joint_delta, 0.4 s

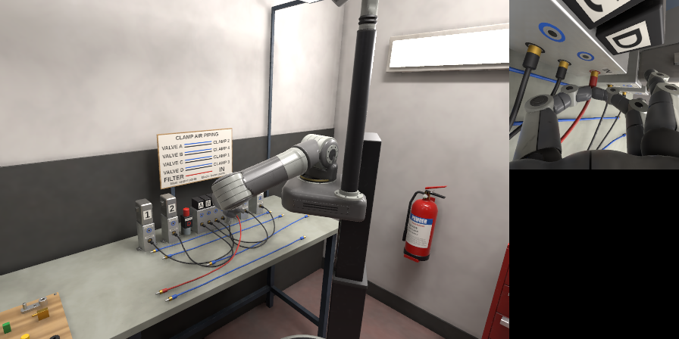R joints -58 100 -56 122 116 16 18, 497 -242 82, 25 -77 -58, -23 -63 74, 0, tips 0 -15 159, 30 95 177, 0 3 160, -30 95 176. Torso joints 989. Base. Camera -37 1106 720, 29 -92 -27, -95 -30 2

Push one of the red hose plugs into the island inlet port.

R497502501502503499502500t500523484m500468472r500500500 B500500500
